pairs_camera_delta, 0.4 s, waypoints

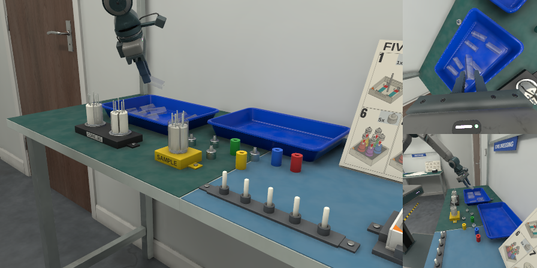R -155 -164 989, 22 74 64, 10 63 -77, 21. Base. Camera 304, 2 -95 -31

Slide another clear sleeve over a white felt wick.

position x=-31 y=-9 z=-107 rotation rx=+5.4 ry=+16.4 rz=+45.6 grip=-1 | base forward=+0 left=+0 turn_left=+0.0
